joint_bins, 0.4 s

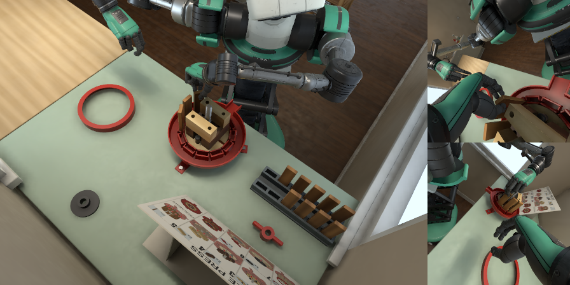R joints 128 119 -71 116 131 -106 -46, 271 -430 192, 0 0 -100, 51 86 0, 21, tips 15 28 124, 23 64 125, 6 65 126, -10 40 66, -22 39 60. L joints 121 1 -81 75 134 -80 -76, 395 -187 177, 11 -19 -98, 86 51 0, 16, tips 14 -31 124, 24 -61 125, 6 -62 125, -10 -42 56, -22 -42 51. Torso joints 131. Base. Camera 975 -90 895, -50 -3 -87, -16 99 6

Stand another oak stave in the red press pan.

128 128 128 128 128 128 128 56 128 128 128 128 128 128 128 128 128 128 128 128 128 128 128 128 128 129 127 128 127 128 55 128 127 128 127 127 128 128 128 128 128 129 132 129 129 134 128 128 128 128
